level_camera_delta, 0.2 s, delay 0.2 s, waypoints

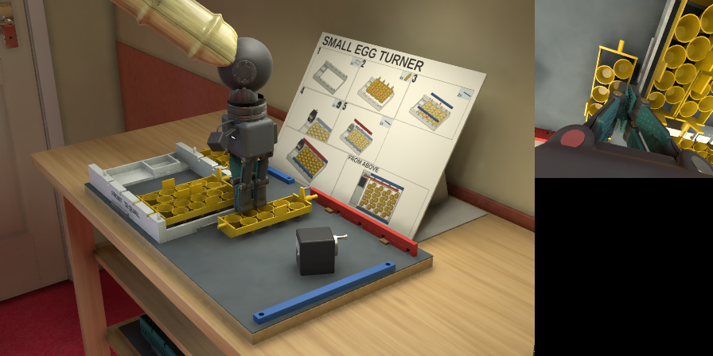R -42 511 1078, 0 100 0, -55 0 84, 2. Camera 573, -1 40 92, 100 2 0

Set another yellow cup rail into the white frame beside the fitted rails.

R490448506500500500498
